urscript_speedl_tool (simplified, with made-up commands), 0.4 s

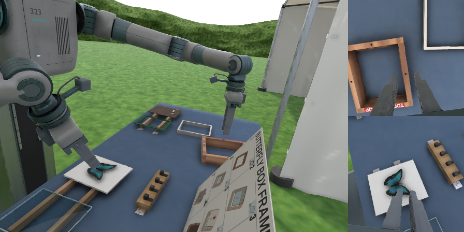R -180 335 475, 26 87 41, 66 15 -74, 14. L 248 352 788, 0 100 0, 11 0 99, 35. Base. Camera 434, 4 37 93, 99 -10 0

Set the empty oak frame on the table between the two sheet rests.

right: speedl(in_tool([0.000, 0.000, 0.000, 0.00, 0.00, 0.00]), a=5)
right: rq_move(226)
left: speedl(in_tool([0.000, 0.000, 0.102, 0.00, 0.00, 0.00]), a=5)
left: rq_move(185)
set_base([0.000, 0.000, 0.000])
